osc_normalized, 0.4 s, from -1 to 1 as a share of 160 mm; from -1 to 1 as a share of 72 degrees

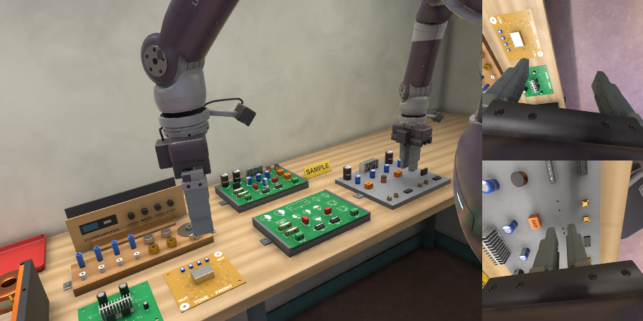R 228 -482 56, 0 1 -100, -83 56 1, 17. L 494 178 235, 0 0 -100, -59 81 0, 94. Base. Camera 205 538 482, 47 -81 -36, -88 -46 -11

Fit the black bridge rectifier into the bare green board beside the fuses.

[-0.218, -0.325, -0.139, 0.000, 0.000, 0.000, 0.64, 0.000, -0.002, 0.000, 0.000, 0.000, 0.000, -1.00, 0.000, 0.000, 0.000]
